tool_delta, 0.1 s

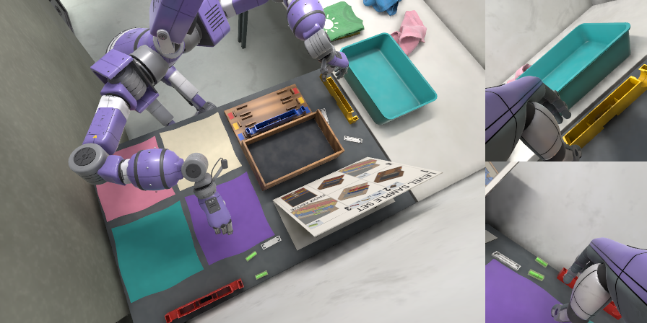R -22 825 66, 15 94 -32, 40 -35 -85, 21, tips 15 21 124, 15 72 126, 6 43 74, -10 40 66. L 389 846 644, 6 100 2, -97 7 -25, 42, tips 15 -18 124, 21 -75 126, 4 -76 125, -12 -76 122. Base. Camera 933, 4 95 32, 100 -4 0

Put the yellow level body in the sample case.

R463534518497501500501t500500500i499500500m500500499r500500499 L529483507502499490501t500500500i500500500m500500500r500500500
